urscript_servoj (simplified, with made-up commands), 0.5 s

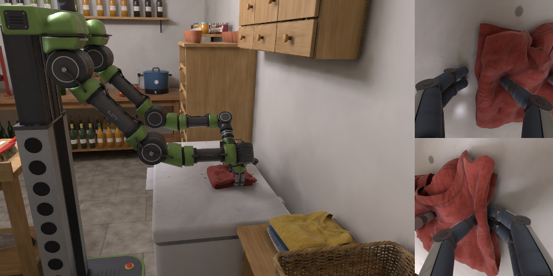R joints 2 35 56 58 -90 85, 685 -105 872, 8 31 -95, 4 -95 -31, 3, tips 0 -12 146, 12 8 147, -12 7 147. L joints -6 37 56 50 -86 95, 682 49 873, 2 -18 -98, 0 -98 18, 53, tips 0 36 146, 12 -34 147, -12 -34 146. Torso joints 640. Base. Camera 373 -1263 1484, 14 94 -32, 99 -15 1
right: servoj([0.0347, 0.6097, 0.9760, 1.0125, -1.5749, 1.4783])
right: rq_move(250)
right: set_thumb([0.000, -0.012, 0.146])
right: set_index([0.012, 0.008, 0.147])
right: set_middle([-0.012, 0.007, 0.147])
left: servoj([-0.1050, 0.6403, 0.9747, 0.8716, -1.5002, 1.6624])
left: rq_move(148)
left: set_thumb([0.000, 0.036, 0.146])
left: set_index([0.012, -0.034, 0.147])
left: set_middle([-0.012, -0.034, 0.146])
set_torso([0.640])
set_base([0.000, 0.000, 0.0000])

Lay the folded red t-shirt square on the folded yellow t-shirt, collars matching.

right: servoj([0.0347, 0.6114, 0.9712, 1.0127, -1.5733, 1.4761])
right: rq_move(255)
right: set_thumb([0.000, 0.018, 0.128])
right: set_index([0.012, -0.014, 0.134])
right: set_middle([-0.012, -0.018, 0.134])
left: servoj([-0.0968, 0.6390, 0.9502, 0.9408, -1.4837, 1.6316])
left: rq_move(169)
left: set_thumb([0.000, 0.031, 0.146])
left: set_index([0.012, -0.029, 0.147])
left: set_middle([-0.012, -0.029, 0.146])
set_base([0.000, 0.000, -0.0002])
